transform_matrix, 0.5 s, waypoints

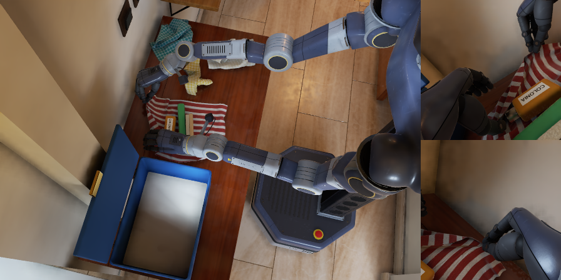R 750 -27 54, 18 39 -90, 87 36 32, 0, tips 16 40 125, 21 49 125, 7 46 125, -12 47 121, -28 49 109. L 660 111 35, 50 -5 -86, -86 -3 -50, 64, tips 16 -7 125, 21 -87 126, 4 -86 126, -13 -87 122, -28 -90 109. Base. Camera 401 538 1233, 7 -37 -93, -97 -23 2
right matrix: -0.453 0.874 0.175 0.750 0.847 0.362 0.389 -0.027 0.276 0.325 -0.904 0.054; gripper: 0.000; thumb: 0.016 0.040 0.125; index: 0.021 0.049 0.125; middle: 0.007 0.046 0.125; ring: -0.012 0.047 0.121; little: -0.028 0.049 0.109
left matrix: 0.003 -0.864 0.503 0.660 -0.998 -0.030 -0.047 0.111 0.056 -0.502 -0.863 0.035; gripper: 0.064; thumb: 0.016 -0.007 0.125; index: 0.021 -0.087 0.126; middle: 0.004 -0.086 0.126; ring: -0.013 -0.087 0.122; little: -0.028 -0.090 0.109
base: 0.000 0.000 0.000

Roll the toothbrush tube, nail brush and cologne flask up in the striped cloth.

right matrix: -0.453 0.874 0.176 0.750 0.848 0.361 0.389 -0.028 0.276 0.325 -0.904 0.054; thumb: 0.019 0.072 0.109; index: 0.019 0.030 0.116; middle: 0.005 0.038 0.120
left matrix: 0.007 -0.825 0.566 0.660 -0.998 -0.036 -0.041 0.110 0.055 -0.565 -0.824 0.039; gripper: 0.078; thumb: 0.013 0.005 0.123; index: 0.021 -0.088 0.126; middle: 0.004 -0.087 0.125; ring: -0.012 -0.087 0.122
